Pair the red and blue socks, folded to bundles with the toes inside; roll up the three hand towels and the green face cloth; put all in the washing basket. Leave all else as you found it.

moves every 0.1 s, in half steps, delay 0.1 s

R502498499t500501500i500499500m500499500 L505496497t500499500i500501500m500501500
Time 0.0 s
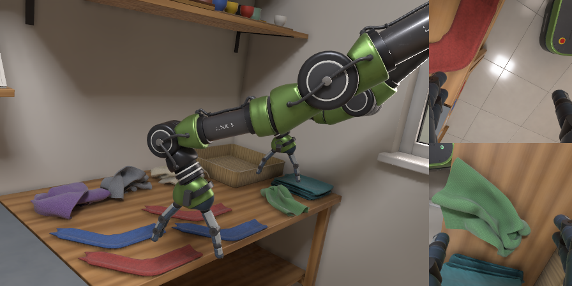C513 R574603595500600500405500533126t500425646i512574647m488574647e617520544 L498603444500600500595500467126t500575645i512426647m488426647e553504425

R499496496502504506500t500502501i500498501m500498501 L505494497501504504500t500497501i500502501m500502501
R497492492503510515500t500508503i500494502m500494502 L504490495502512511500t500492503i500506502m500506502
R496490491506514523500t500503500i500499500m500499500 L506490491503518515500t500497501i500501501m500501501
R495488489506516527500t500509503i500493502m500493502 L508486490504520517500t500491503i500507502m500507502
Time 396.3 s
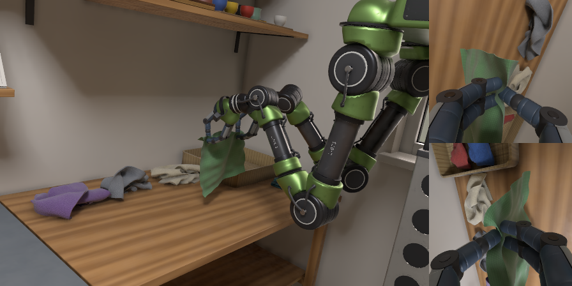C513 R531568588463587533563550441000t500492643i512508645m488510645e627586563 L505568559463587533423451542000t500506643i512494645m488493645e580592492

hold
hold
hold
hold
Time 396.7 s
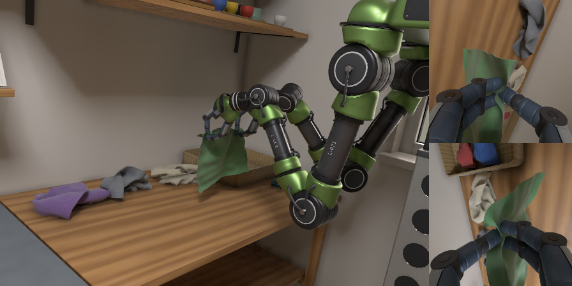C513 R530565588461585535562552442000t500492643i512508645m488510645e626585563 L504565559460585535425448540000t500506643i512494645m488493645e580592492

hold
hold
hold
hold
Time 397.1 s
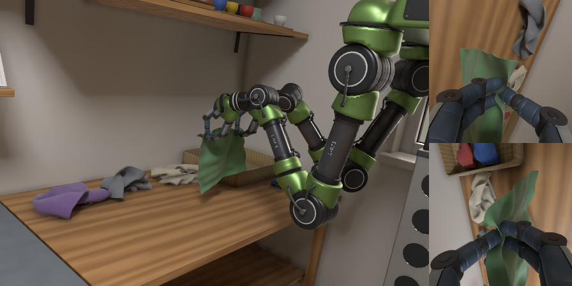C513 R530565588461585535562552442000t500492643i512508645m488510645e626585563 L504565559460585535425448540000t500506643i512494645m488493645e580592492

hold
hold
hold
hold
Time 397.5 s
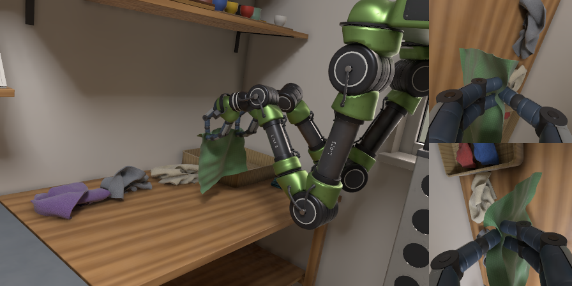C513 R530565588461585535562552442000t500492643i512508645m488510645e626585563 L504566559460585535425448540000t500506643i512494645m488493645e580592492

hold
hold
hold
hold
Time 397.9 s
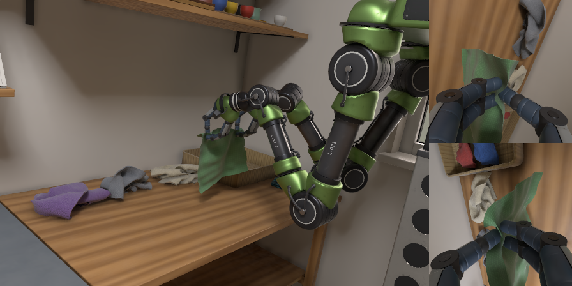C513 R530565588461585535562552442000t500492643i512508645m488510645e627585563 L504566559460585535425448540000t500506643i512494645m488493645e580592492

hold
hold
hold
hold
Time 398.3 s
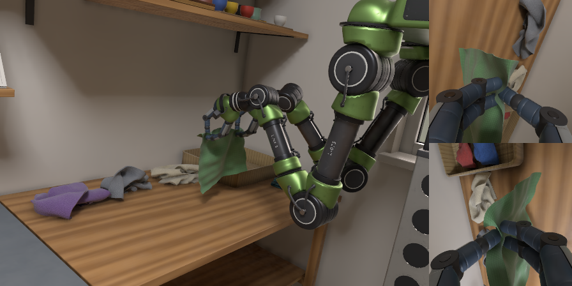C513 R530565588461585535562552442000t500492643i512508645m488510645e627585563 L504566559460585535425448540000t500506643i512494645m488493645e580592492

hold
R512510496497500498500 L508510491498500496500
R520522491493500493500 L514522483494500491500
R525534490490500489500 L517534477490500486500
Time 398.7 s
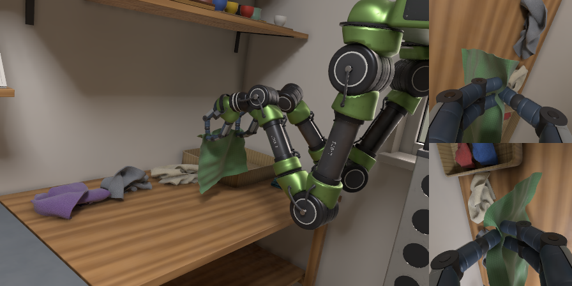C513 R531566588462586534563551441000t500492643i512508645m488510645e627585563 L504567559461586535424449541000t500506643i512494645m488493645e580592492

R523540491491500487500 L515538481490500486500
R512548500490500489500 L504548493489500488500
R498556511492500490500 L493556503490500489500
R484564521492502490500 L480564516491500492500
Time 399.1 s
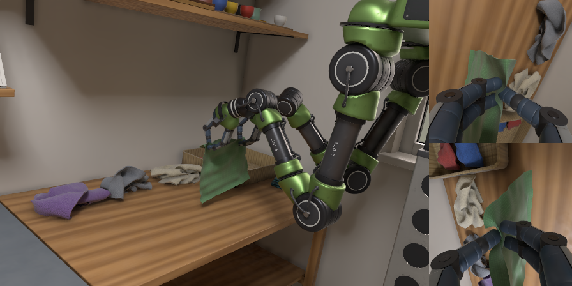C513 R534574587467590529566544439000t500492643i512508645m488510646e629587563 L506574556468590529420458544000t500506643i512494645m488493645e582592490

R476568527492500490500 L473568523491500492500
R469568530489500491500 L467568529491500492500
R467568533489500491500 L465568532492500490500
R466568535491500492500 L464568534492500490500
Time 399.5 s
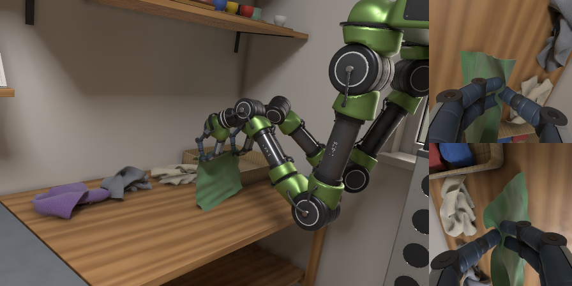C513 R530585590473593525568537436000t500492643i512508645m488510646e629587565 L502585559473593525419464546000t500506643i512494645m488493645e581592491

R466566535492500490500 L465566532492500490500
R467562533492500490500 L465562532491500492500
R466558531491500492500 L468558532491500492500
R468554532491500492500 L468554532492500490500
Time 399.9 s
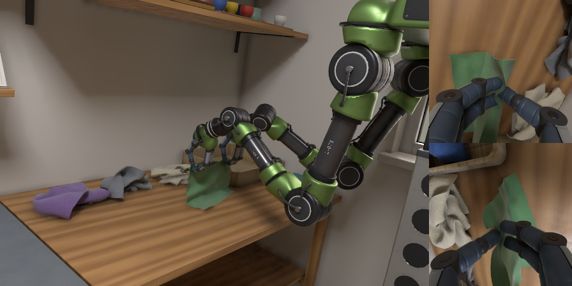C513 R523598597479596519570528434000t500492643i512508645m488510646e626585568 L495598566479596519416473547000t500506643i512494645m488493645e577591495

R468554532491500492500 L468552532492500490500
R467552533491500492500 L466550531492500490500
R468552532491500492500 L466552531491500492500
R468550532491500492500 L466550531493500493500
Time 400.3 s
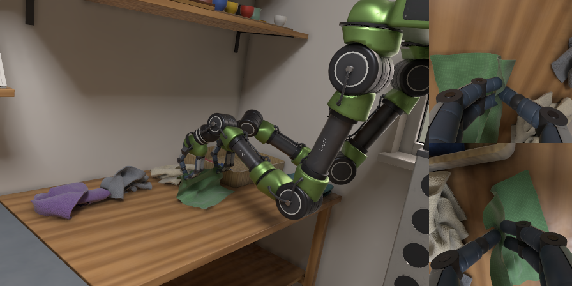C513 R517608602485598514571520433000t500492643i512508645m488510646e621583571 L489608571486598514415481549000t500506643i512494645m488493645e571590500

R469548530492500490500 L468548532493500493500
R468544532493500493500 L469546530491500492500
R469542530493500493500 L469542530493500493500
R469540530493500493500 L469540530494500491500
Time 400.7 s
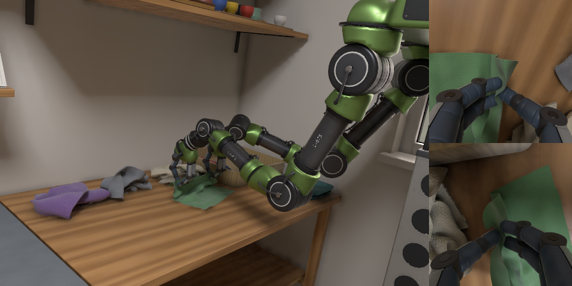C513 R512615607490599509572514432000t500492643i512508645m488510646e614578575 L484615576490599509414487550000t500506643i512494645m488493645e565587506

R473536528493500493500 L471536527494500491500
R481524519 L481524519
L492510509
R501502503500500500500
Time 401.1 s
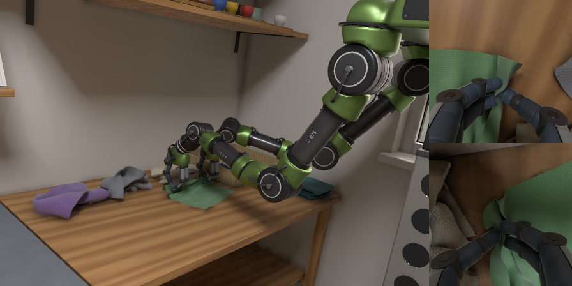C513 R506623612495600505573507432000t500492643i512508645m488510646e607573578 L478622581495600505414493550000t500506643i512494645m488493645e559583511

hold
hold
hold
L500500500
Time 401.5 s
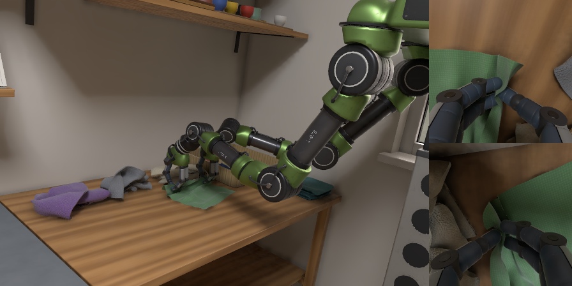C513 R506622612495600505573507432000t500492643i512508645m488510646e607573578 L478622581495600505414493550000t500506643i512494645m488493645e559583511

R497500505497500498500t500503499i500497499m500495498 L495502504497500498500t500497499i500503499m500504499
R492502509494500494500t500502500i500498500m500496499 L490504508493500496500t500498499i500502499m500503499
R487504513493500493500m500497499 L488504511493500493500t500499500i500502500m500502500
R488504511491500492500t500502500i500499500 L487504513493500493500i500501500
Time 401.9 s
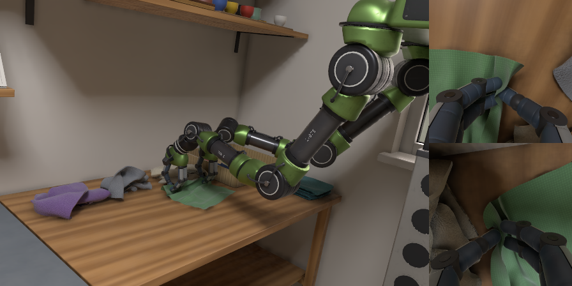C513 R505623613497600503573504432000t500492643i512508645m488510646e605572579 L477623582497600503414496550000t500506643i512493645m488493646e557582513

R491502511494500494500t500499500i500500499m500499499 L491502511494500494500t500501501i500499500m500500499
R496500507t500495501i500504500m500503500 L493500507t500505501i500496500m500496500
R498500506t500492502i500507501m500505501 Lt500509502i500492501m500493501
R498498503m500506501 L498498503t500507501i500494501m500494501
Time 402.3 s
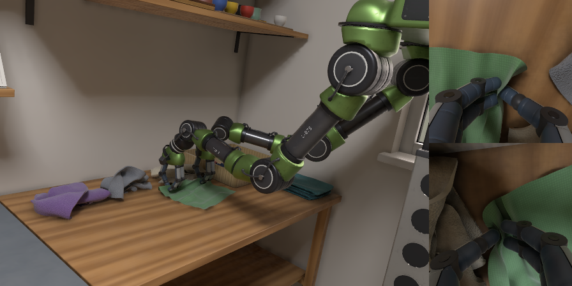C513 R503624615500600500573500432004t500489644i512510645m488511646e600568581 L475624584500600500414500550001t500509644i512491645m488491645e553579516

R498498503t500493501i500507501m500506501 L498498503t500508501i500493501m500493501
R498498503m500505500 L498498503t500505500
R498494503t500495500i500505500m500505500 L498494503t500506500i500494500m500494500
R499486502i500504500 L499486502
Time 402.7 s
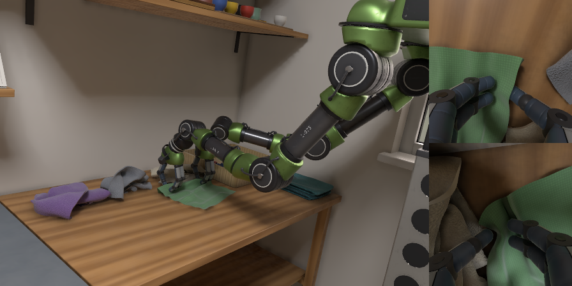C513 R502624615500600500573500432019t500481646i512517646m488517646e599567582 L474624584500600500414500550017t500518645i512484647m488484647e553579517

R502472501502500504500t500496500i500505500m500505500 L502472501502500504500t500505500i500494500m500495500
R504458500506500506500t500496500 L504458500505500508500t500504500m500496500
R510450495507500507500t500495500i500505500m500505500 L510450495506500509500t500505500i500494500m500495500
R516448489507498507500 L522448488507500507500t500504500i500496500m500496500
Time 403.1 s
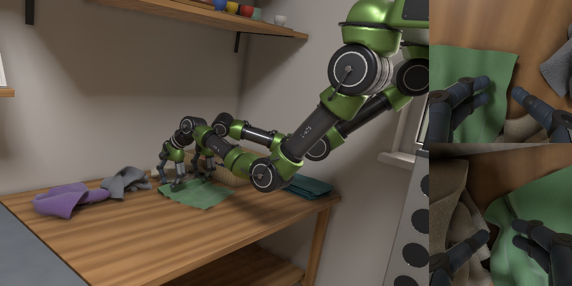C513 R502619616498600502573503432029t500476646i512522646m488522646e600567581 L474619585498600502414497550028t500523645i512478647m488478647e553579517

R528458478504494505500 L539458475
R544474469500490500500 L560472465500498500500
R556486460498486496500 L577486454497496498500
R562494454496484495500 L587494449496496495500
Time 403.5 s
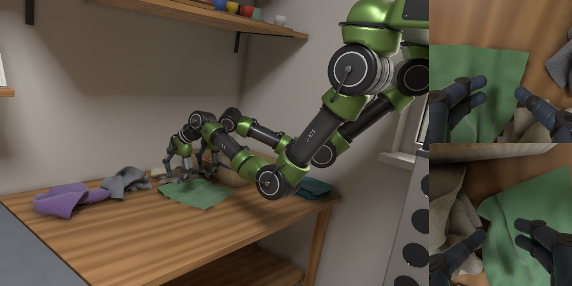C513 R507613612495600504575506434034t500474646i512525646m488525647e605572579 L481613580495600504413494550034t500526645i512475647m488475647e558582513

R566498452496484495500 L592498445496496495500
R566498452496484495500 L595498444496498495500
R567498450496484495500 L595500444494498494500
R564498455496484495500 L591500447494498494500
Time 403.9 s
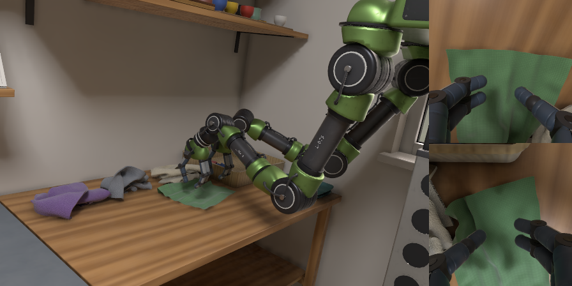C513 R518612604498600502581503442034t500474646i512525646m488525647e615579576 L497612571498600502412497548034t500526645i512475647m488475647e568588504

R547500468 L564500463
L533498481
hold
hold
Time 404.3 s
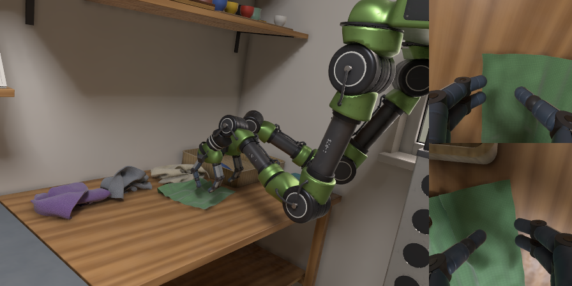C513 R525612599499600500585501447034t500474646i512525646m488525647e622583574 L507612565499600500412499547034t500526645i512475647m488475647e576591498

hold
hold
hold
hold
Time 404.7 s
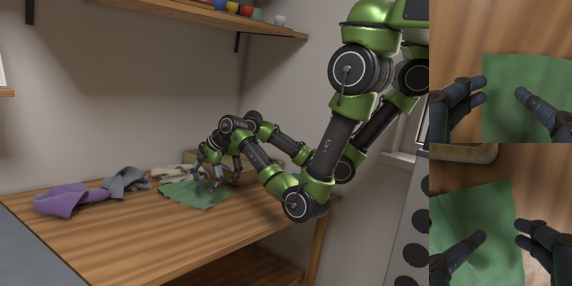C513 R525612599500600500585500447034t500474646i512525646m488525647e621583574 L507612565500600500412500547034t500526645i512475647m488475647e576591498

R504496498 L503498499
hold
hold
hold
R502520504500496500500t500501500 L508518505500498500500m500501500
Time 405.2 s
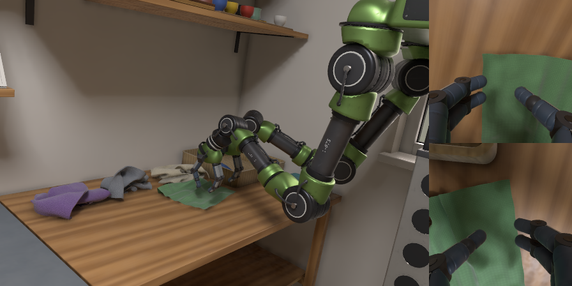C513 R526612598500600500585500447034t500474646i512525646m488525647e622583573 L507612565500600500412500547034t500526645i512475647m488475647e576591498

R502540508500492500500t500505499i500497500m500497500 L513538509500496500500t500496499i500503499m500503499
R502554511500488500500t500503500 L516552512500496500500t500497500i500503500m500502500
R502554511500488500500t500504499 L516552512502496501500t500497499m500502499
R503544507t500499500i500501500m500499500 L512542510t500500501m500501500
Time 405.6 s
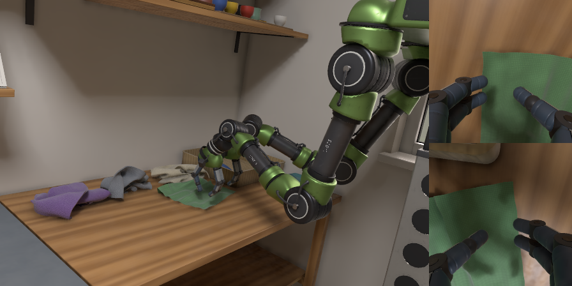C513 R525617600500600500587500450030t500477645i512523646m488523647e623583574 L508618566500600499411500546030t500524645i512477646m488477646e577591497

R504534505t500499500i500499500 L508534505t500497500i500502500m500503500
R502524501 L506526502t500501500i500500501m500499500
R502520501i500499500 L503520499i500499500m500500501
Lt500501500i500499500
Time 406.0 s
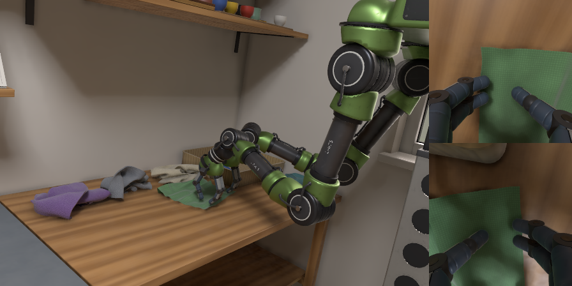C513 R526624601500600500588500453029t500476645i512523646m488522647e624584574 L510624567500600500411500545027t500522645i512478647m488478646e579591495

L502504501
hold
hold
hold
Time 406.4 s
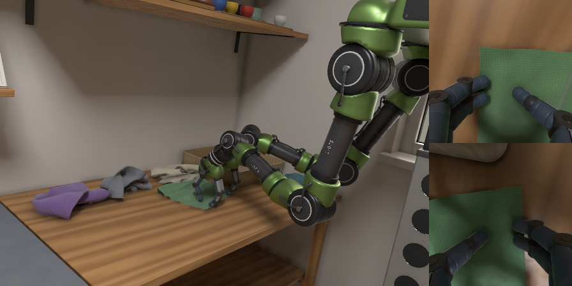C513 R526626601500600500588500453029t500476645i512522646m488522647e625584574 L510626567500600500411500545029t500524645i512477647m488478647e579591495

R503500499
R503502499 L501500498
R503506499 L501504498
R501506498 L501506498
R501508498t500502500i500498500m500498500 L503506499t500501500m500501499
